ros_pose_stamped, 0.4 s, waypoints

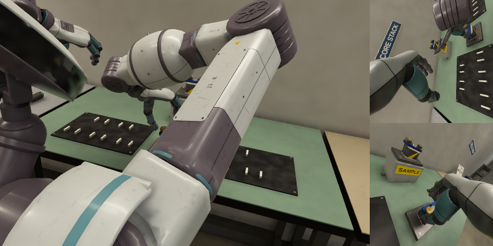R 735 -11 971, 18 -19 -97, 66 -70 26, 60, tips 21 18 153, 33 98 155, 9 98 154. L 685 298 1144, 50 27 -82, -65 75 -15, 68, tips 22 -14 154, 30 -102 155, 6 -102 155. Base. Camera -98 -341 1412, 86 27 -44, 34 -94 9
right_pose: {position: {x: 0.7345, y: -0.0105, z: 0.9709}, orientation: {x: 0.921, y: 0.366, z: 0.047, w: 0.123}}
right_gripper: {position: 0.0598}
right_thumb: {thumb_x: 0.0213, thumb_y: 0.0176, thumb_z: 0.1530}
right_index: {index_x: 0.0334, index_y: 0.0978, index_z: 0.1549}
right_middle: {middle_x: 0.0092, middle_y: 0.0978, middle_z: 0.1542}
left_pose: {position: {x: 0.6849, y: 0.2979, z: 1.1443}, orientation: {x: -0.355, y: 0.886, z: 0.035, w: 0.296}}
left_gripper: {position: 0.0676}
left_thumb: {thumb_x: 0.0218, thumb_y: -0.0141, thumb_z: 0.1535}
left_index: {index_x: 0.0298, index_y: -0.1020, index_z: 0.1550}
left_middle: {middle_x: 0.0060, middle_y: -0.1021, middle_z: 0.1547}
base: {forward: 0.0000, left: 0.0000, turn_left: 0.000}

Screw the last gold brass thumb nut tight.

right_pose: {position: {x: 0.7335, y: -0.0099, z: 0.9707}, orientation: {x: 0.874, y: 0.471, z: 0.043, w: 0.110}}
right_gripper: {position: 0.0317}
right_thumb: {thumb_x: 0.0214, thumb_y: 0.0330, thumb_z: 0.1531}
right_index: {index_x: 0.0334, index_y: 0.0859, index_z: 0.1549}
right_middle: {middle_x: 0.0092, middle_y: 0.0819, middle_z: 0.1542}
left_pose: {position: {x: 0.6848, y: 0.2979, z: 1.1443}, orientation: {x: -0.355, y: 0.886, z: 0.035, w: 0.296}}
left_gripper: {position: 0.0680}
left_thumb: {thumb_x: 0.0218, thumb_y: -0.0142, thumb_z: 0.1535}
left_index: {index_x: 0.0298, index_y: -0.1023, index_z: 0.1550}
left_middle: {middle_x: 0.0060, middle_y: -0.1028, middle_z: 0.1547}
base: {forward: -0.0001, left: 0.0000, turn_left: 0.000}
